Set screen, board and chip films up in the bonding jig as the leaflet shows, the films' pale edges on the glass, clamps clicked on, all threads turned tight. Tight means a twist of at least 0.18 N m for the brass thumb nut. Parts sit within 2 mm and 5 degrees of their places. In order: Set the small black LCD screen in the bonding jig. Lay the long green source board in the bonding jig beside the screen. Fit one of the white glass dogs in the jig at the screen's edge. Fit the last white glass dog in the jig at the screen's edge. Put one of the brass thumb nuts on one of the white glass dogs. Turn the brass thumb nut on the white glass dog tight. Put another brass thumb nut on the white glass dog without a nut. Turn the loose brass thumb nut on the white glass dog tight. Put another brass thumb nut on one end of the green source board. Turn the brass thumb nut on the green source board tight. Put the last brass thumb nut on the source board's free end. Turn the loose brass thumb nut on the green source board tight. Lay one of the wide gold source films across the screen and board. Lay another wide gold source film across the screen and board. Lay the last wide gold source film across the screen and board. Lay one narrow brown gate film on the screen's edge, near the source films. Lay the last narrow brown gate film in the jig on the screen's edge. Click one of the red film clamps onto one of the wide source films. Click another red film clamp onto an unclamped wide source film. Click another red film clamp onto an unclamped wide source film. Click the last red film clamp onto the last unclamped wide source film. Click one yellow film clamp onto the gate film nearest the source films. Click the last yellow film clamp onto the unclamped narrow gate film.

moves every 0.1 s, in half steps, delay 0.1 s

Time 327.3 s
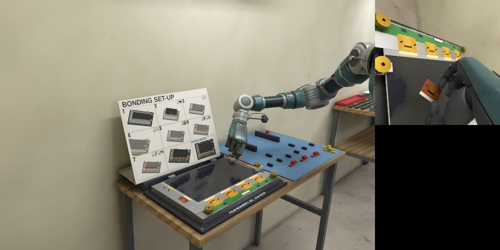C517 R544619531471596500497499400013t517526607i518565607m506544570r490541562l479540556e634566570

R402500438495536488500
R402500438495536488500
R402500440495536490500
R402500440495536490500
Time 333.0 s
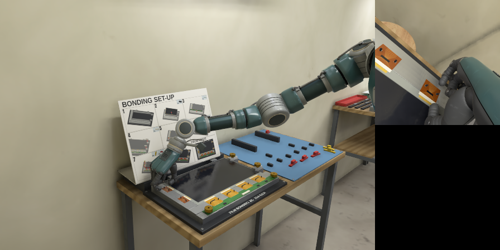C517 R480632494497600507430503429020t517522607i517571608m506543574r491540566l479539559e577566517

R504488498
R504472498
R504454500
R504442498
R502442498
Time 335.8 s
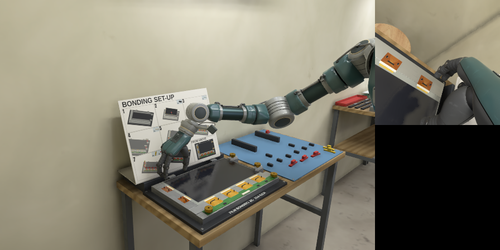C517 R492618499497600508421503439073t515504624i524590626m506594625r491541566l479539559e587572532

R603500548498532498500t500513500i500489500m500488500
R603500548498532500500t500512500i500488500m500488500
R605500550498534500500t500510500i500488500m501488500
R605498550498534498500t500508500i500494500m501488500
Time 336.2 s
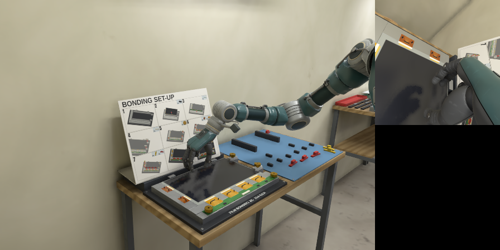C517 R513618510499600506409501459042t515519625i524574626m506579625r491541566l479539559e608579547

R603500550498532498500t500502500i500495500m500495500
R603500548500532498500t500503500m500495500
R603500548500532498500t501510498i499493499m500495499r499500499l500500499
R603500550498534498500t500501500i500499500m500498500r499500500l500500501
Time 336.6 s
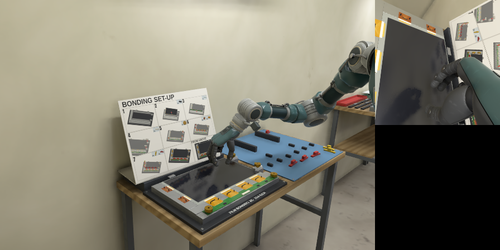C517 R535618520500600505402501482029t515525625i524568626m506569625r491541566l479539559e629579558

R603502550498534500500t500499500i500501500
R605502550500532500500m500501500
R605500550500532500500
R603500550500534500500
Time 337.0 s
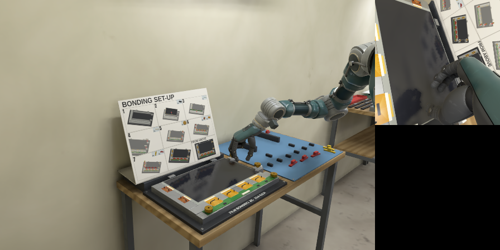C517 R557618531501600503400501505026t515526624i524567625m506568625r490540566l478539560e652575564

R603502550498534500500l500500499
R605502550498534500500
R605502552500534500500
R605502552500532500500
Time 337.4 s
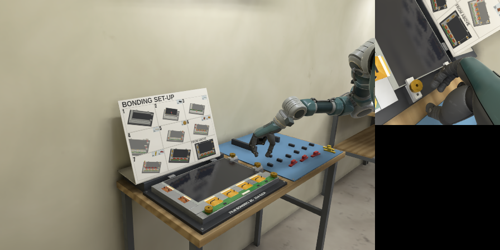C517 R578618541500600501404500529027t515526624i524567625m506568625r490540566l478539559e677569561

R603504552500532498500l501500500
R603502550500534500500e606480407
R601502550500534500500e598502374
R601504548500532500500e582508361
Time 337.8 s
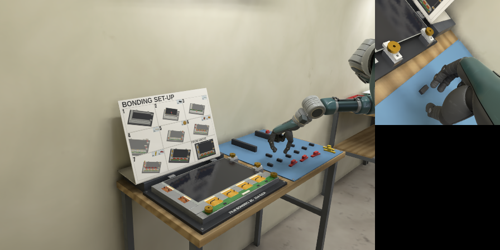C517 R600618552500600501414500551027t515526624i524567625m507568625r490540566l479539559e701564546

R593508542500528500500e561490390
R566520530500522500500
R539528520500514500500
R515522509
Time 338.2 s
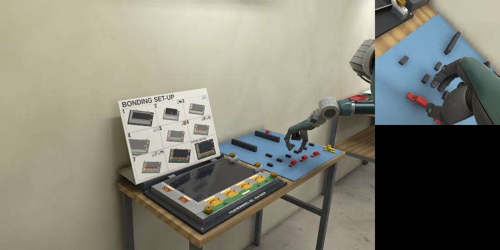C517 R617620560500600500425500566027t515526624i524567625m507568625r490540566l479539559e715562523

hold
hold
R498500496
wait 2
R496500498
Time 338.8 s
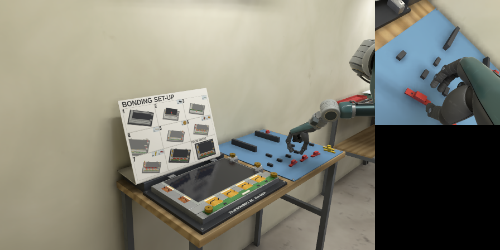C517 R619622560500600500426500567027t515526624i524567625m507568625r490540566l479539559e716562521

R494500496
R494502496
hold
R498500498
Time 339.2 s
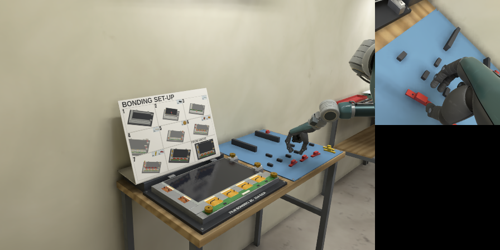C517 R618623560500600500426500567027t515526624i524567625m507568625r490540566l479539559e715563521

hold
R498502498
R494516496500500498500
R490532495
R490544495498500498500
R492546495
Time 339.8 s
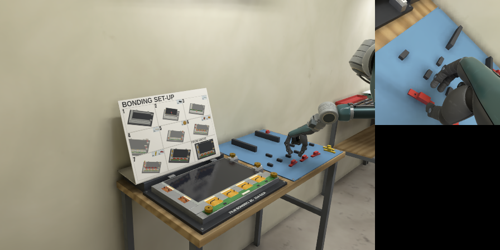C517 R617626560500600500426500567027t515526624i524567625m507568625r490540566l479539559e714566521

R496536496
R498526498
hold
R498504498
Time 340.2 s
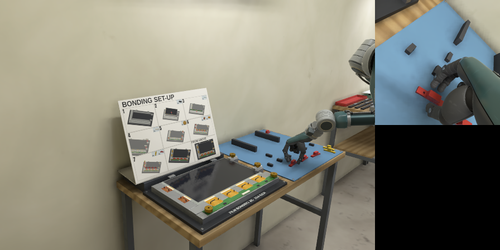C517 R616634560501600499426502567027t515526624i524567625m507568625r490540566l479539559e712569519

hold
hold
Rt500503500i500497500m500497500
Rt500504500i500495500m500496500
Rt500504500i500495500m500496500
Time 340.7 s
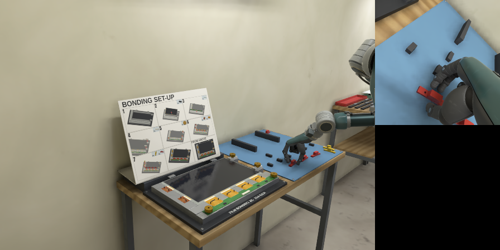C517 R616634559501600499426501567024t515527624i524566625m507567625r490540566l479539559e711569519

Rt500504500i500495500m500495500
Rt500503500i500495500m500496500
Rt500503500i500495500m500495500
Rt499504500i500496500m500495500
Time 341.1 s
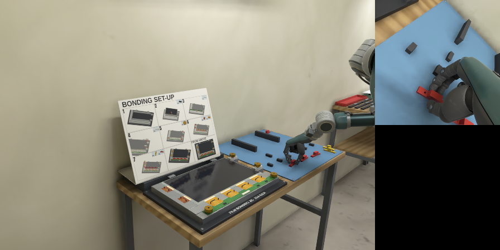C517 R616634560501600499426501567013t516532624i524559626m506561625r490540566l479539559e711569519

hold
Rt500503499i499498499m500499499
Rt501510497i499494498m499496498r500500498l500500498
Rt502517493i498491496m499493496r500500497
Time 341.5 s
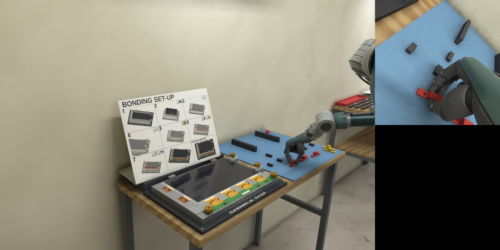C517 R616634560501600499426501567009t515533624i524557625m507558625r490540566l479539559e711569519

Rt502519493i498490496m499492496l501500497
Ri498490496m500491496r500500497
Rr500500497l501501497
Rr500500497
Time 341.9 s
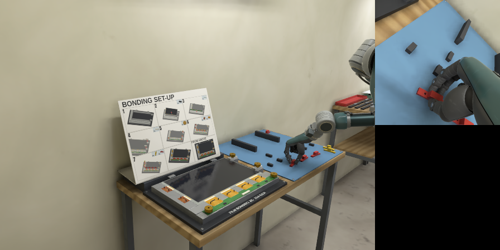C517 R616634560501600499426501567007t515535624i524556625m506558625r490540563l479539556e711569519

Rr500500497l500500498
Rr500501497l500500498
hold
R498496498
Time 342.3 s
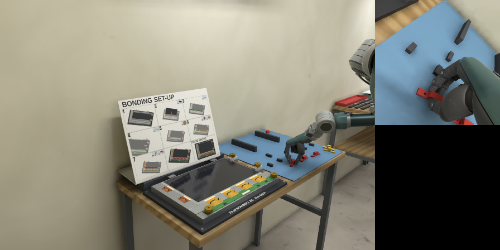C517 R616634560501600499426501567007t515535624i524556625m507557625r490541559l479540553e711569519

R498488498r500501498l500501498
R500468498
R496448496
R485428489t503518493r500501499l500501499
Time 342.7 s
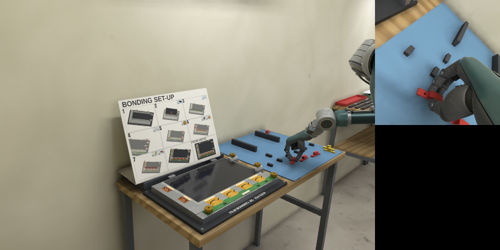C517 R616630560501600499426501567007t515535624i524556625m507557625r490542557l478541551e712568520

R471424480500502500500
R444450461
R421482449500504500500
R412498439502506500500e414584507
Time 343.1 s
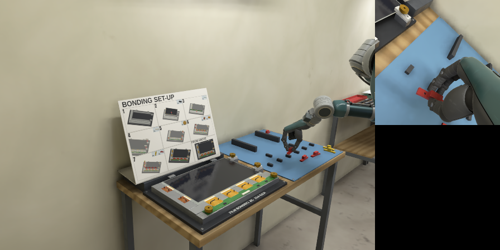C517 R608618554501600499427501568007t515535623i524556625m507558625r490542556l478542550e709570523

R416500433e412578499
R425500422500504500500e415566493
R433500416498504500500e420552505
R438500412500504500500e420546497
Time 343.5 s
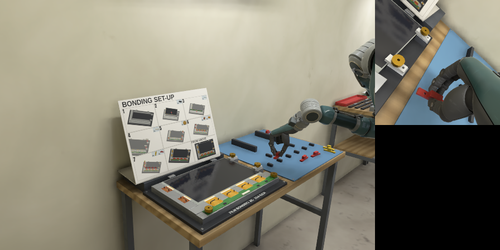C517 R591618540500600499429501571007t515535623i524556625m507558625r490542556l478542550e692587523

R439502414500504498500e415546483
R435500416498504500500e405542492
R431502420498504500500e403538488
R431504428500504500500e406532478
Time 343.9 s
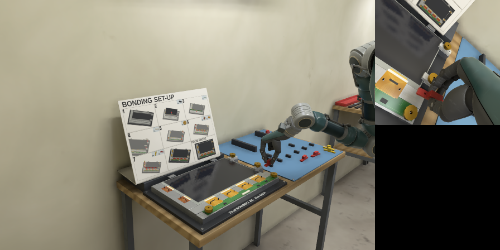C517 R578618522501600499431501573007t515535623i524556625m507558625r490542556l478542550e674596521

R438510436500504500500e415520489
R459522456e450508503
R481530481e484502503
R498520494e502500500
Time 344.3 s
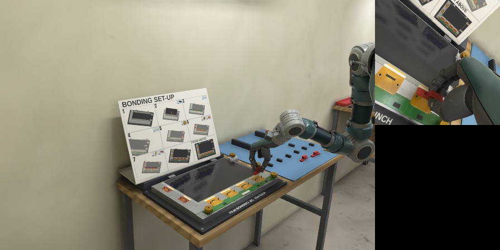C517 R566621512501600500433501574007t515535623i524556625m507558625r490542556l478542550e657601519

hold
R502500498
hold
R502502498500502500500
R504504498502506504500
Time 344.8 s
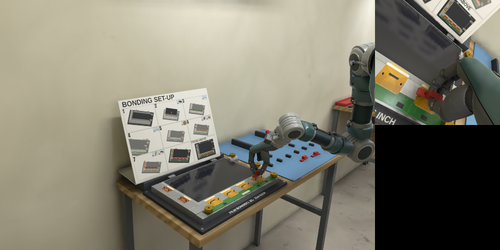C517 R566623511501600499433501574007t515535623i524556625m507558625r490542556l478542550e657601519

R504508496504508506500
R504510496502508504500
R504510498502506502500
R502512500
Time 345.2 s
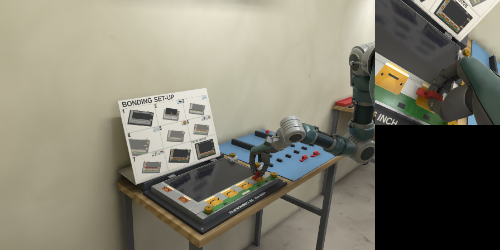C517 R567625511498600501437498577007t515535623i524556625m507558625r490542556l478542550e659601517

R502512498
R502508498
hold
hold
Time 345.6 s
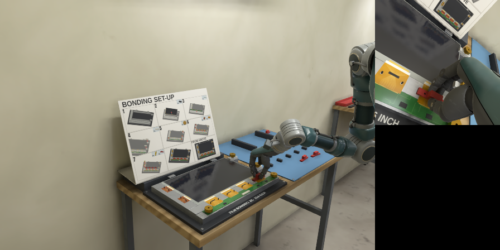C517 R567627511498600502438498578007t515535623i524556625m507558625r490542556l478542550e660601517

R500508498t503520493i497488496m499490495
R500516498t504522491m499489494
R502522498t504523491i498488495m499489495
R502530498i498488495
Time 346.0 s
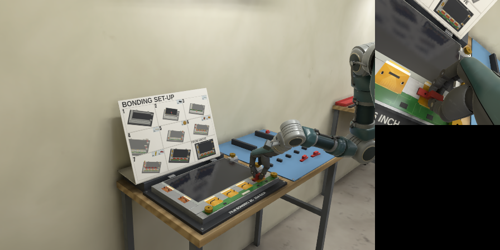C517 R567627511497600502438497578006t515535623i523556625m507557624r490542556l478542550e660601517

R502534498t503523491e507496514
R502538498e505494520
Re505496516
R502536498500500496500
